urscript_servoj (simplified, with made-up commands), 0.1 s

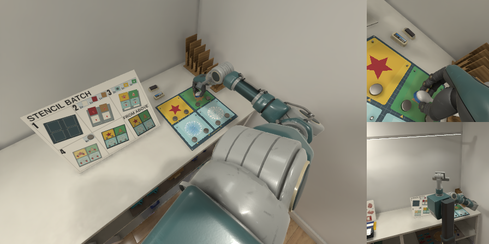R joints -27 55 29 96 57 -53 2, 407 -541 86, 1 -1 -100, 98 -22 1, 15, tips 15 29 125, 26 58 126, 6 59 125, -10 43 56, -22 42 51. Torso joints 765. Base. Head -49 57. Camera 97 -59 673, 36 -41 -84, -76 -66 0
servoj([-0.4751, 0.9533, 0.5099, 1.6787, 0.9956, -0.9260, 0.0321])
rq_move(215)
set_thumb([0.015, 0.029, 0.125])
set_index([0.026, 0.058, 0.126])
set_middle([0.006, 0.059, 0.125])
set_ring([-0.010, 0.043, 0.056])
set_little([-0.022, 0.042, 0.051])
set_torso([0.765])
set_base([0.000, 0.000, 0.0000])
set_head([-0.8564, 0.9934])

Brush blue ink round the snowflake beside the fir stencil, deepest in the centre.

servoj([-0.6868, 0.8382, 0.7058, 1.7624, 1.0691, -0.9157, -0.1052])
rq_move(255)
set_thumb([0.021, 0.053, 0.117])
set_index([0.020, 0.039, 0.118])
set_middle([0.005, 0.054, 0.123])
set_ring([-0.011, 0.044, 0.056])
set_little([-0.021, 0.041, 0.052])
set_base([0.000, 0.000, -0.0004])
